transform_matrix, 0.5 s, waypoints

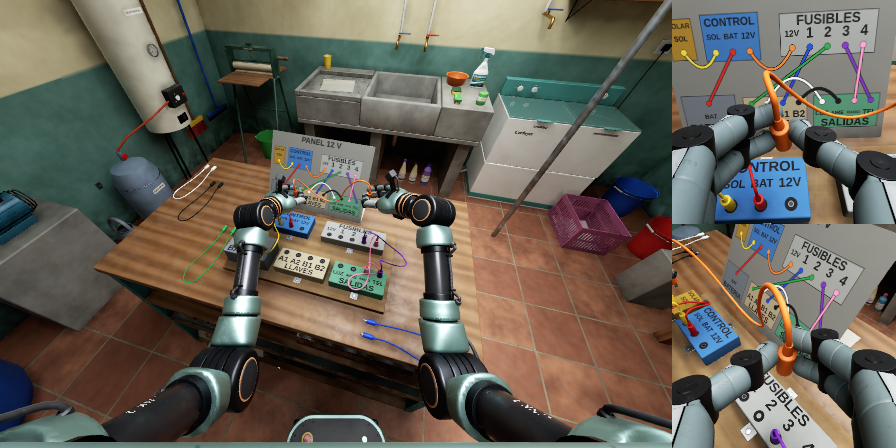R 680 -99 268, 77 46 -45, 54 -84 7, 4, tips 0 -11 145, 12 8 146, -12 13 146. L 729 128 234, 87 -26 -42, -33 -94 -10, 4, tips 0 10 145, 12 -9 146, -12 -13 146. Base. Head 0 48. Camera 133 0 747, 67 0 -74, 0 -100 0
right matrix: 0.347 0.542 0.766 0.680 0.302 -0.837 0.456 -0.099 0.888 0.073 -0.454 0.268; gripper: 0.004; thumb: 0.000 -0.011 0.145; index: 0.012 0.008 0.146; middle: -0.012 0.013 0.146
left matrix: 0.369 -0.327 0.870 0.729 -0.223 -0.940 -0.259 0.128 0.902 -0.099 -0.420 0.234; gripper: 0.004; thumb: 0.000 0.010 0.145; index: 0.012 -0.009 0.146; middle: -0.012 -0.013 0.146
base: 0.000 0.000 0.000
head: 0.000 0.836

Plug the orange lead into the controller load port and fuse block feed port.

right matrix: 0.350 0.534 0.769 0.676 0.299 -0.842 0.448 -0.100 0.887 0.073 -0.455 0.210; gripper: 0.000; thumb: 0.000 0.001 0.139; index: 0.012 -0.001 0.142; middle: -0.012 0.002 0.142
left matrix: 0.373 -0.326 0.869 0.722 -0.223 -0.940 -0.258 0.126 0.901 -0.097 -0.423 0.138; gripper: 0.000; thumb: 0.000 -0.007 0.136; index: 0.012 0.004 0.140; middle: -0.012 0.001 0.141
